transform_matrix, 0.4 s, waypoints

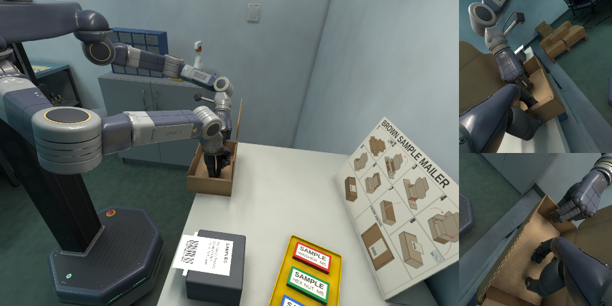R 555 -64 822, 11 -25 -96, 10 96 -25, 35, tips 15 21 124, 23 69 124, 6 73 125, -10 40 66, -21 39 59. L 540 97 838, 0 -13 -99, -6 99 -13, 3, tips 17 -38 121, 22 -55 123, 9 -56 122, -10 -43 56, -22 -42 51. Base. Camera 625 -649 1319, -3 83 -56, 99 8 6
right matrix: -0.989 0.095 0.110 0.555 0.065 0.965 -0.255 -0.064 -0.130 -0.245 -0.961 0.822; gripper: 0.035; thumb: 0.015 0.021 0.124; index: 0.023 0.069 0.124; middle: 0.006 0.073 0.125; ring: -0.010 0.040 0.066; little: -0.021 0.039 0.059
left matrix: -0.998 -0.055 0.004 0.540 -0.055 0.990 -0.132 0.097 0.004 -0.132 -0.991 0.838; gripper: 0.003; thumb: 0.017 -0.038 0.121; index: 0.022 -0.055 0.123; middle: 0.009 -0.056 0.122; ring: -0.010 -0.043 0.056; little: -0.022 -0.042 0.051
base: 0.000 0.000 0.000

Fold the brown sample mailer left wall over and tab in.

right matrix: -0.990 0.096 0.108 0.554 0.062 0.957 -0.283 -0.068 -0.130 -0.274 -0.953 0.804; gripper: 0.052; thumb: 0.015 0.022 0.124; index: 0.026 0.102 0.124; middle: 0.006 0.074 0.126
left matrix: -0.999 -0.046 0.004 0.541 -0.047 0.988 -0.144 0.095 0.003 -0.144 -0.990 0.839; gripper: 0.000; thumb: 0.020 -0.066 0.106; index: 0.020 -0.038 0.115; middle: 0.005 -0.042 0.113; ring: -0.010 -0.042 0.056; little: -0.021 -0.041 0.052
